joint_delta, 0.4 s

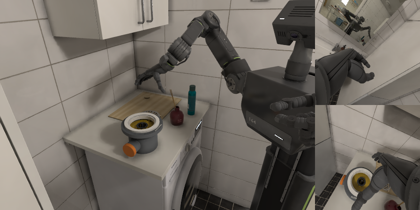R joints -6 134 21 126 -91 69 -59, 464 -300 1218, 30 17 -94, 51 -86 1, 81, tips 12 -31 89, 18 110 90, 4 110 91, -10 111 87, -26 105 70. L joints 10 107 31 137 61 -58 159, 454 252 1393, 78 -62 -12, -61 -79 9, 8, tips 13 -24 103, 14 -53 104, 5 -37 62, -8 -34 55, -18 -33 50. Torso joints 762. Base. Camera 704 413 1538, -32 -83 -46, -93 38 -3

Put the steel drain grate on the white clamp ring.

R500500501498504501497500t500500500m500500500r500499500l500500500 L501499500500500499499505t499503501i499496501m500500501r500500501l500500500 B500500500
